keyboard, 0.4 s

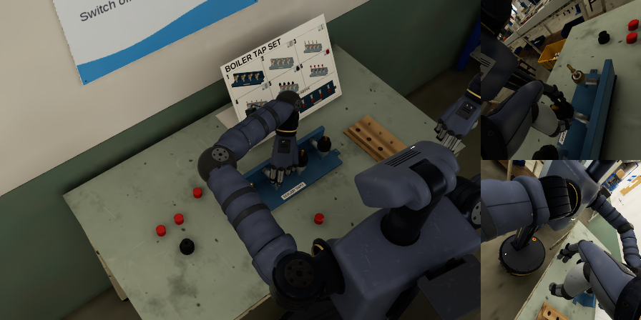R 553 1047 799, 0 100 0, -70 0 -71, 53, tips 15 13 124, 24 81 125, 6 81 125, -10 40 66, -22 39 60. L 112 1233 836, 1 100 0, 10 0 100, 35, tips 16 -21 124, 25 -71 125, 6 -71 125, -10 -43 56, -22 -42 51. Base. Camera 2139, 0 81 58, 100 0 0

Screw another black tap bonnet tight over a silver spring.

L> a1 e10 x15
